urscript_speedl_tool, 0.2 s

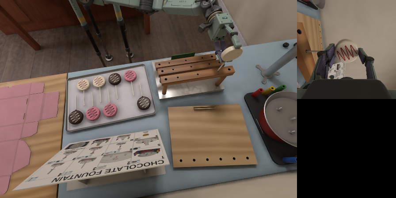R 283 424 367, 15 2 -99, 5 -100 -1, 66. Base. Camera 694, -3 92 40, 100 4 0

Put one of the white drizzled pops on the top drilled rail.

speedl(in_tool([0.003, -0.030, 0.001, 0.00, 0.00, 0.00]), a=5)
rq_move(122)
set_base([0.000, 0.000, 0.00])
